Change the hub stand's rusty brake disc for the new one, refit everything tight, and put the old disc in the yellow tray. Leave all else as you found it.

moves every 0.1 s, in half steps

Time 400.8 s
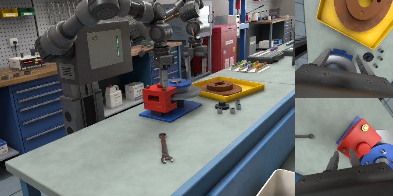C517 R512578547500600500478500598032e463491514 L557580611499600500578500437074e564495671

R473472473 L522472413500472500460e481456417
R459486458 L525480403500472500465e485472409
R445496444 L526492399500472500500e488494405
R435502437e438492444 L526500401500472500500
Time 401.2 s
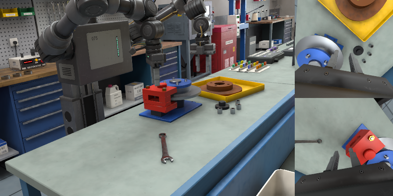C517 R503575537500600500478500598032e455488506 L563577590499600500589501455035e561489652

R431508433 L526508401498472499500
R431514436 L526518406498472499500
R437528441 L525534410500472497500
R448538449 L524548414500472497500
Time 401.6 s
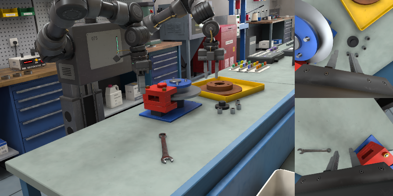C517 R489580523501600500478500598032e441490493 L568582570500600500597500475035e558494631

R464536464 L522560423500472500500
R479526481 L520570432500472500500
R492512494 L516578447498474499500
L511580463498476499500
